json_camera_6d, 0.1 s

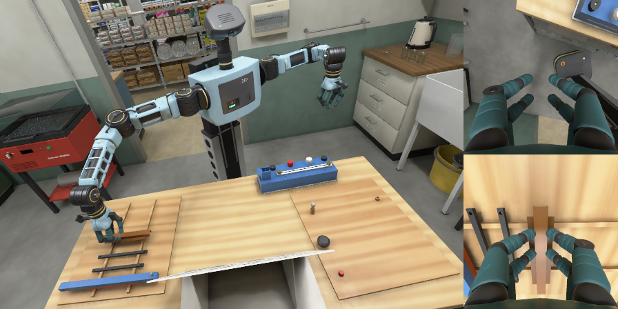R -448 310 898, 14 79 59, -4 -60 80, 14, tips 19 -15 130, 19 15 131, -19 15 131, -19 -15 131. L 462 -239 1108, 14 79 60, -92 33 -22, 24, tips 18 20 131, 19 -20 131, -19 -19 131, -19 20 131. Base. Camera 770, -14 -79 -60
{"right": {"position": [-0.448, 0.310, 0.898], "rotation": [-0.990, 0.132, 0.054, -0.036, -0.596, 0.802], "gripper": 0.014, "thumb": [0.019, -0.015, 0.130], "index": [0.019, 0.015, 0.131], "middle": [-0.019, 0.015, 0.131], "ring": [-0.019, -0.015, 0.131]}, "left": {"position": [0.462, -0.239, 1.108], "rotation": [0.366, 0.519, -0.772, -0.920, 0.326, -0.216], "gripper": 0.024, "thumb": [0.018, 0.020, 0.131], "index": [0.019, -0.020, 0.131], "middle": [-0.019, -0.019, 0.131], "ring": [-0.019, 0.020, 0.131]}, "base": [0.000, 0.000, 0.000]}

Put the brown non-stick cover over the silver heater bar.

{"right": {"position": [-0.454, 0.276, 0.873], "rotation": [-0.990, 0.133, 0.054, -0.036, -0.596, 0.802], "gripper": 0.000, "thumb": [0.019, -0.003, 0.125], "index": [0.019, -0.004, 0.122], "middle": [-0.019, -0.003, 0.122], "ring": [-0.019, 0.004, 0.122]}, "left": {"position": [0.462, -0.239, 1.108], "rotation": [0.366, 0.519, -0.773, -0.920, 0.326, -0.217], "gripper": 0.023, "thumb": [0.018, 0.020, 0.131], "index": [0.019, -0.020, 0.131], "middle": [-0.019, -0.019, 0.131], "ring": [-0.019, 0.019, 0.131]}, "base": [0.000, 0.000, 0.000]}
